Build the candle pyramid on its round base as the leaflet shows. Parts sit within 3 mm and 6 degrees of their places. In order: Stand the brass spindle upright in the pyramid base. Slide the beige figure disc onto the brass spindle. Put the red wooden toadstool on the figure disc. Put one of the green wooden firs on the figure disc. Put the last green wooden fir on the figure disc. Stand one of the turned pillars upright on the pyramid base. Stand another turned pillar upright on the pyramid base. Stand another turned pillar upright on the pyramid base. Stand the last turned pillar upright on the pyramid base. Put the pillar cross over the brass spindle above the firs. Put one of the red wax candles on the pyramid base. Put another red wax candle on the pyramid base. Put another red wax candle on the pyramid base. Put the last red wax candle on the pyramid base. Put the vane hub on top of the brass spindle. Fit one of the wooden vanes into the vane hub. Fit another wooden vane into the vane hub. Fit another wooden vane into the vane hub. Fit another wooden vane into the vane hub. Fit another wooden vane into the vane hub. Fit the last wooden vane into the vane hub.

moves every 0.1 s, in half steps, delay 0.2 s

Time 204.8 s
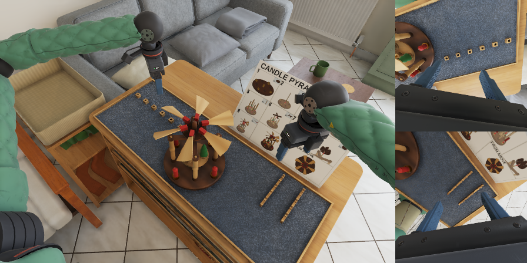C552 R571648344500600500596500529080e605579223 L467648418500600500471500596080e343615406

hold
hold
hold
hold
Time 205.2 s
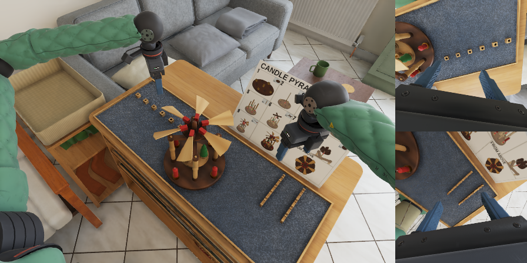C552 R571648344500600500596500529080e605579223 L467648418500600500471500596080e343615406

done
